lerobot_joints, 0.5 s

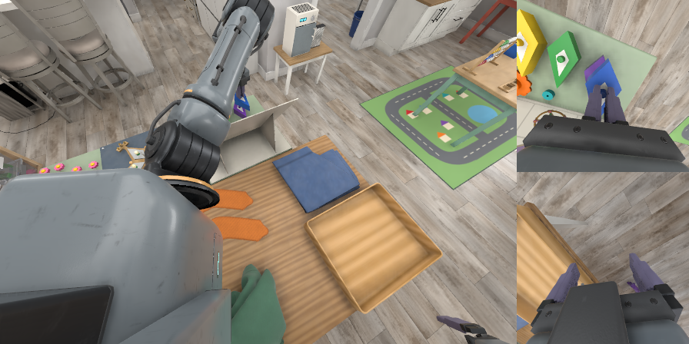R joints 41 -13 9 79 -36 -115 34, 628 -158 146, 14 2 -99, -2 -100 -2, 94. L joints 126 57 106 72 49 31 75, 127 814 107, 0 1 -100, 84 54 1, 12. Torso joints 473. Base. Head 86 63. Camera 165 63 706, 3 45 -89, 100 -7 0
{"right_j1.pos": 40.9, "right_j2.pos": -12.6, "right_j3.pos": 8.9, "right_j4.pos": 78.9, "right_j5.pos": -36.2, "right_j6.pos": -114.8, "right_j7.pos": 34.0, "right_grip.pos": 100, "left_j1.pos": 125.8, "left_j2.pos": 56.6, "left_j3.pos": 105.5, "left_j4.pos": 71.8, "left_j5.pos": 49.2, "left_j6.pos": 31.0, "left_j7.pos": 75.3, "left_grip.pos": 12, "t1.pos": 472.7, "forward.pos": 0.0, "left.pos": 0.0, "turn_left.pos": 0.0, "pan.pos": 85.9, "tilt.pos": 63.0}

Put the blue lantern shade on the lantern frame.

{"right_j1.pos": 40.9, "right_j2.pos": -12.6, "right_j3.pos": 8.9, "right_j4.pos": 78.9, "right_j5.pos": -36.2, "right_j6.pos": -114.8, "right_j7.pos": 34.1, "right_grip.pos": 100, "left_j1.pos": 129.6, "left_j2.pos": 53.4, "left_j3.pos": 93.3, "left_j4.pos": 94.8, "left_j5.pos": 52.0, "left_j6.pos": 19.5, "left_j7.pos": 75.3, "left_grip.pos": 0, "t1.pos": 472.8, "forward.pos": 0.0, "left.pos": 0.0, "turn_left.pos": 0.0, "pan.pos": 85.9, "tilt.pos": 63.0}
